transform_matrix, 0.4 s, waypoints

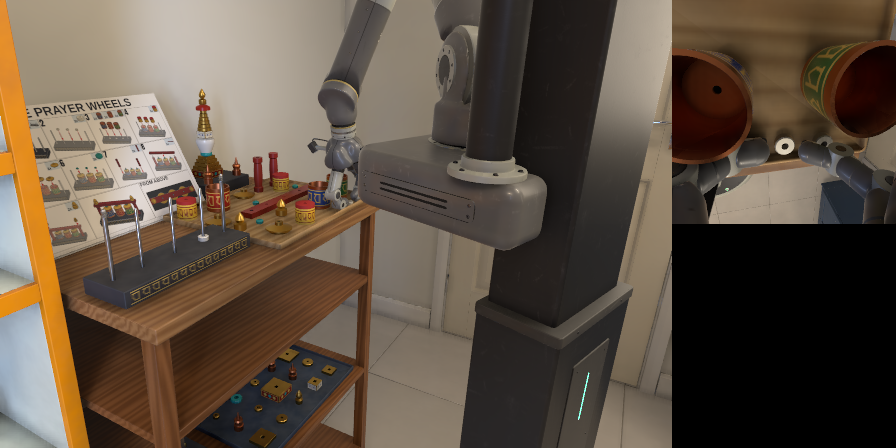R 522 -165 13, 5 -18 -98, 27 -94 19, 26, tips 0 -26 158, 30 122 160, 0 24 161, -30 125 156. Base. Camera -381 669 396, 71 -62 -34, -65 -76 2
matrix: 0.960 0.274 0.051 0.522 0.278 -0.943 -0.183 -0.165 -0.002 0.190 -0.982 0.013; gripper: 0.026; thumb: 0.000 -0.026 0.158; index: 0.030 0.122 0.160; middle: 0.000 0.024 0.161; ring: -0.030 0.125 0.156
base: 0.000 0.000 0.000

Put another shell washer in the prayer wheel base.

matrix: 0.960 0.274 0.052 0.522 0.279 -0.942 -0.184 -0.165 -0.002 0.191 -0.982 0.013; gripper: 0.019; thumb: 0.000 -0.021 0.158; index: 0.030 0.124 0.157; middle: 0.000 0.018 0.160
